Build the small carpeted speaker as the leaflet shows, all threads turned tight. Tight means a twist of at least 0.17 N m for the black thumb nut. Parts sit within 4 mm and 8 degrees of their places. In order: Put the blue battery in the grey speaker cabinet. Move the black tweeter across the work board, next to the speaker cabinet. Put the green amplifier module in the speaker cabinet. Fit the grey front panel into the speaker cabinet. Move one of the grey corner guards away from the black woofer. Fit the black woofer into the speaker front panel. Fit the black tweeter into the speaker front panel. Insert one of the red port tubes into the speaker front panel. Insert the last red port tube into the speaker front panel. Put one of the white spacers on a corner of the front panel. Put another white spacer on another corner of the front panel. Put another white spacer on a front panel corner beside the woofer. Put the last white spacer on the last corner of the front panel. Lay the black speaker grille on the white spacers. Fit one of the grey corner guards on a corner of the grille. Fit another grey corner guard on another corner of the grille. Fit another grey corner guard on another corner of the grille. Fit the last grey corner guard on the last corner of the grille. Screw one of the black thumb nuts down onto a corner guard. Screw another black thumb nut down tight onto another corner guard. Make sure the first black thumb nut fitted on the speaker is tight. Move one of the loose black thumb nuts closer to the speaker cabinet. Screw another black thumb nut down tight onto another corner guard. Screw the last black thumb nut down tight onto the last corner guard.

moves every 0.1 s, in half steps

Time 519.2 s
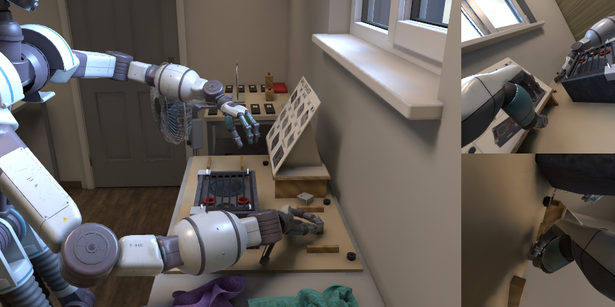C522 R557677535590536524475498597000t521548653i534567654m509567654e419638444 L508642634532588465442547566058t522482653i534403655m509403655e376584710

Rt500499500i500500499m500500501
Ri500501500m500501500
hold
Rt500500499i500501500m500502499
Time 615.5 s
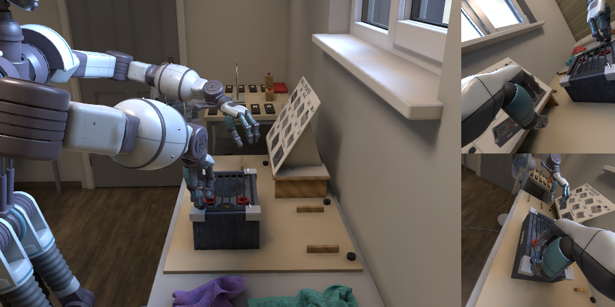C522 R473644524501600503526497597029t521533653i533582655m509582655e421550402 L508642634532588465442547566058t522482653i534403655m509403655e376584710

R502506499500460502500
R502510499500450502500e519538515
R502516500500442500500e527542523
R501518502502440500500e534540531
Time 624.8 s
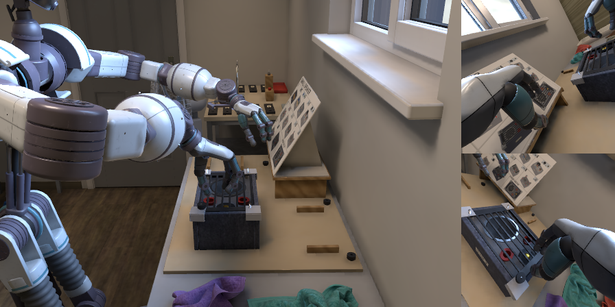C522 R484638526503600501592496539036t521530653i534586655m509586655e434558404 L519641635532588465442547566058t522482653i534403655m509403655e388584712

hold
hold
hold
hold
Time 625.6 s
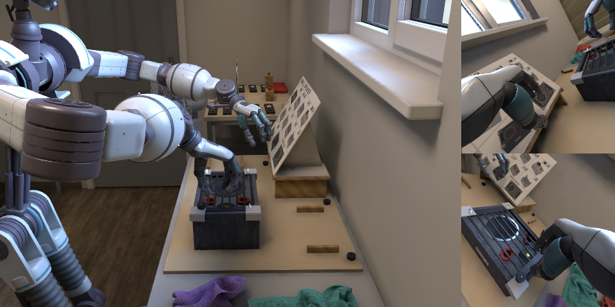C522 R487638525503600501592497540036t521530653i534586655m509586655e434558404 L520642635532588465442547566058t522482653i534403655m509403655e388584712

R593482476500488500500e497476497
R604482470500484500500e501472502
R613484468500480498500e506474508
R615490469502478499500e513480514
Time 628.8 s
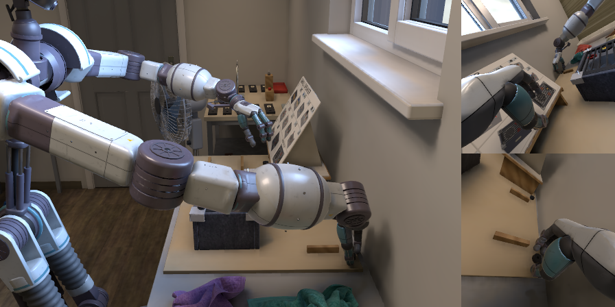C522 R577679503511599502538494592036t520529653i534586655m509586655e461595451 L520642636532588465442547566058t522482653i534403655m509403655e388584712

R500502500i500498500m500498500
R500500500t501504500i500495500m500494500
R500498500i500495500
Rt501505500i500495500m500494500
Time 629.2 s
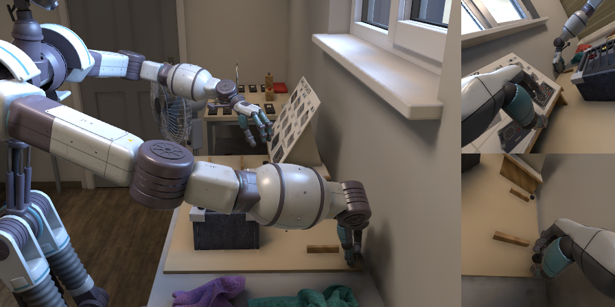C522 R577679503511599501538495592030t520531653i534582655m509582655e460595451 L521642635532588465442547566058t522482653i534403655m509403655e388584712

Rt501505500i500495500m500494500
Rt501504500i500494500m500494500
Rt500504500i500494500m500494500
Rt500504500i500494500m500494500
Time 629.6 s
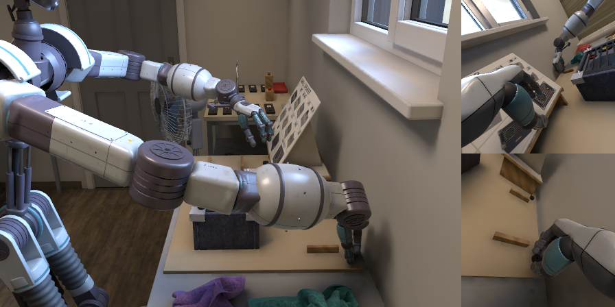C522 R577679503511599502538494592018t521536653i534575655m509575655e460595451 L521642636532588465442547566058t522482653i534403655m509403655e388584712

Rt500499500i500494500m500494500
Rt500503499i500498499m500498499
R500498500t501508498i499498499m499498498
R500476500t502514496i499497498m499497497e503478488
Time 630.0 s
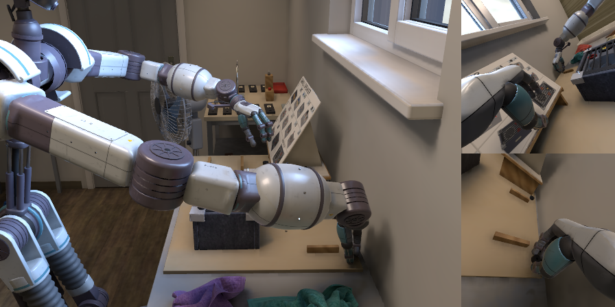C522 R577679503511599502538494592016t521536653i534573655m509572655e460595450 L521642636532588465442547566058t522482653i534403655m509403655e388584712

R498448501500498500500
R483428504500486500500t501512497i499494498m500495498
R458426510500472502500i499493498
R436424517500456502500
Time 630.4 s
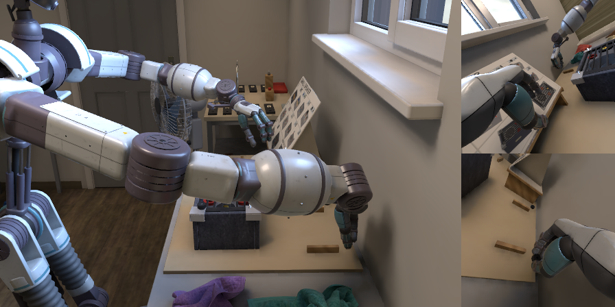C522 R572666505511599503529494596014t522539652i534574655m509572654e460587444 L521642636532588465442547566058t522482653i534403655m509403655e388584712

R420422523500444502500e491464463
R409432525501434502500e494468474
R409438527501430502500e499474487
R409446527501428504500e504480499
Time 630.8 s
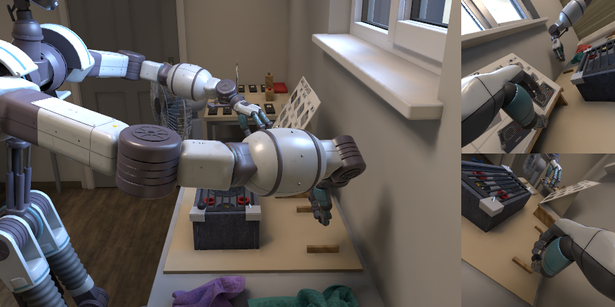C522 R554651510510599507485495599014t522538653i534573655m509572654e457581436 L521642635532588465442547566058t522482653i534403655m509403655e388584712

R408448529501428504500e507480506
R406454528499428504500e508480508
R404456530499428504500e508480510
R397462532499428504500e508484508
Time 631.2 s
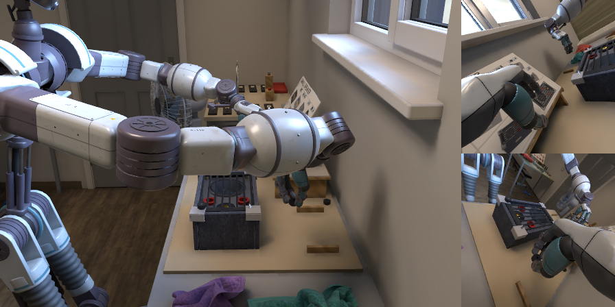C522 R535641516505599510438495578014t522539653i534573655m509572654e458576436 L521642636532588465442547566058t522482653i534403655m509403655e388584712

R392466535499432504500e505486505
R395480534499440504500e502492500
R404496530499452504500e500498500
R433522520499468504500e501512504
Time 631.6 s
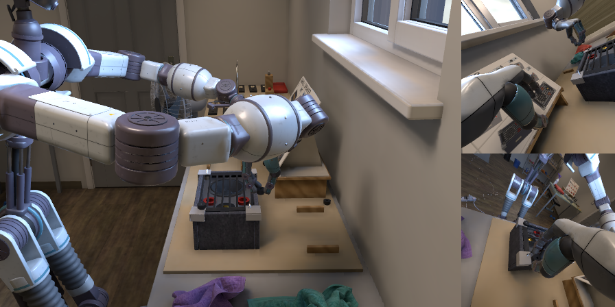C522 R513636522500599511411496545014t522539653i534573655m509572654e458574435 L520642636531588465442547566058t522482653i534403655m509403655e388584712

R467532510501482504500e502516509
R489528503501492504500
R496516501
R500504502500498502500
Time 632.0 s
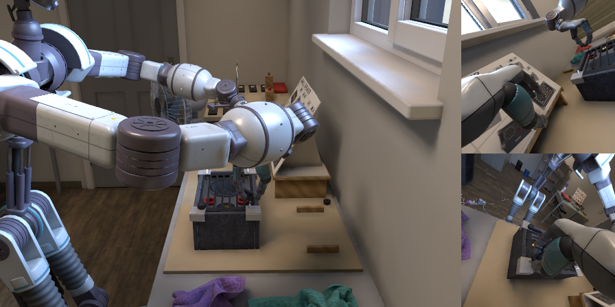C522 R508641524498599511407494538014t522539653i534573655m509572654e458577436 L521642635532588465442547566058t522482653i534403655m509403655e388584712

hold
hold
hold
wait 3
R500498498
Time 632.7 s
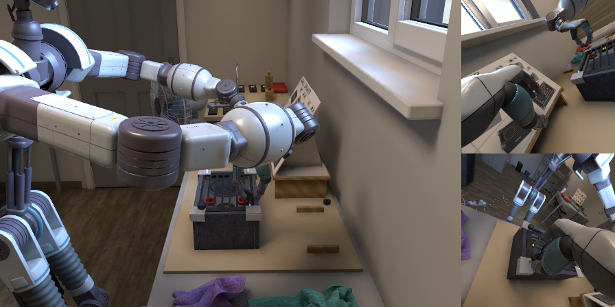C522 R508642524497599511407493537014t522539653i534573655m509572654e458577437 L521642635532588465442547566058t522482653i534403655m509403655e388584712

Ri498492497
hold
hold
R502508499500500498500
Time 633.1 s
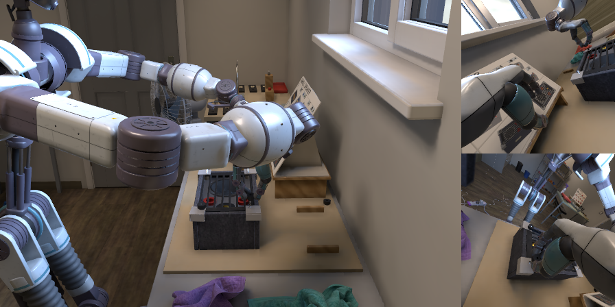C522 R508641524497599511407493537014t521538653i534573654m509572654e458577437 L521642636532588465442547566058t522482653i534403655m509403655e388584712

R500514498
R498512500
R500506502
R500504502
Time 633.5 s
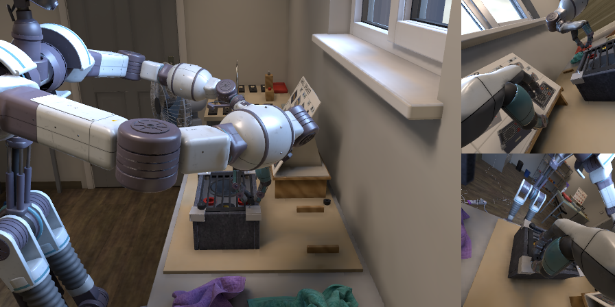C522 R508643523498599511407494537014t521538653i534573654m509572654e458578436 L521642635532588465442547566058t522482653i534403655m509403655e388584712

R498504501
R498504501
R500504502
R500504502
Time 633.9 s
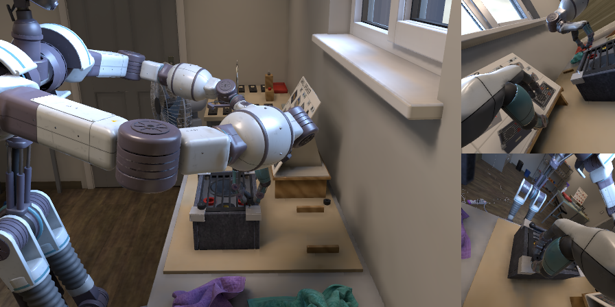C522 R508644524498599511407494537014t521538653i534573654m509572654e458578436 L521642636532588465442547566058t522482653i534403655m509403655e388584712

hold
R500502500
hold
hold
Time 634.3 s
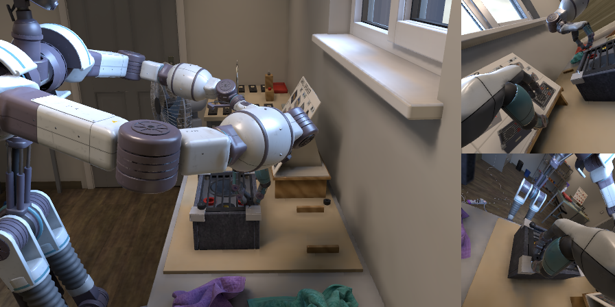C522 R508645524498599511407494537014t521538653i534573654m509572654e458579437 L521642636532588465442547566058t522482653i534403655m509403655e388584712

hold
R500504500
R500510500
R500512500
R502510500
